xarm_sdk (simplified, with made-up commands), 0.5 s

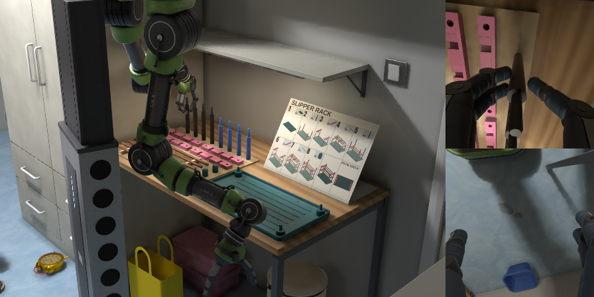R 153 -406 -21, 0 0 -100, 100 0 0, 126, tips 0 -75 146, 12 74 147, -12 74 147. L 504 675 121, 0 0 -100, 97 26 0, 19, tips 0 18 146, 12 -18 147, -12 -18 147. Base. Camera -502 -1652 1007, 42 82 -39, 89 -45 0
right.set_servo_cartesian([152.6, -405.8, -20.5, 180.0, 0.1, 89.9])
right.set_gripper_position(850)
right.move_thumb(0.0, -74.9, 145.6)
right.move_index(11.5, 73.7, 146.7)
right.move_middle(-11.5, 73.7, 146.7)
left.set_servo_cartesian([503.7, 674.7, 121.3, 179.9, 0.0, 105.1])
left.set_gripper_position(127)
left.move_thumb(0.0, 18.2, 145.7)
left.move_index(11.5, -17.7, 146.7)
left.move_middle(-11.5, -17.7, 146.7)
base.move(0.0, 0.0, 0.0)

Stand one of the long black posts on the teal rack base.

right.set_servo_cartesian([152.6, -405.9, -20.6, 179.9, 0.1, 89.9])
right.move_index(11.5, 73.6, 146.8)
right.move_middle(-11.5, 73.6, 146.8)
left.set_servo_cartesian([503.2, 674.4, 119.8, 180.0, 0.1, 105.1])
left.set_gripper_position(0)
left.move_thumb(0.0, 12.4, 145.0)
left.move_index(11.5, -13.1, 146.2)
left.move_middle(-11.5, -12.9, 145.9)
